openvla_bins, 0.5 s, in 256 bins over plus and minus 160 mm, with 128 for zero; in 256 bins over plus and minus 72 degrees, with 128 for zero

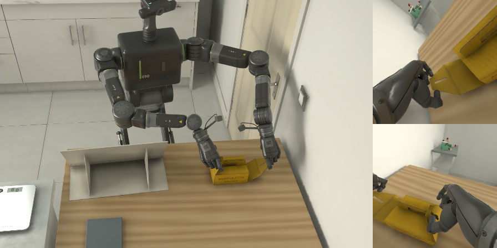R 151 176 1810, 47 64 61, 13 63 -76, 30, tips 15 16 107, 16 78 107, 6 44 74, -9 40 66, -21 39 60. L 364 176 1876, 17 70 69, -13 -68 72, 25, tips 16 -19 107, 16 -74 107, 6 -44 68, -10 -41 61, -22 -40 55. Base. Camera 1466, 5 -73 -69

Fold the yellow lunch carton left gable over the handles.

128 128 128 128 128 128 81 129 128 128 128 128 128 128 128 128 128 128 128 128 128 128 140 144 146 126 121 134 27 128 128 128 128 128 128 128 128 128 128 128 128 128 128 128 128 128 128
